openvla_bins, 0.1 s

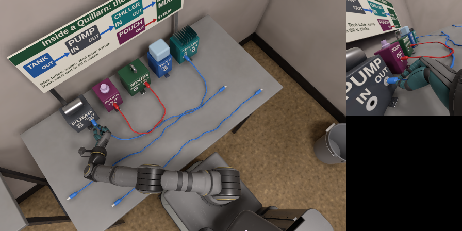R -335 50 1135, -56 -59 59, 81 -54 23, 0, tips 14 28 105, 15 43 106, 5 37 58. Base. Camera 1139, 2 -35 -94

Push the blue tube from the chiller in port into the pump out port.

127 127 129 129 126 128 0 128 128 128 128 128 128 128 128 128 128 128 128
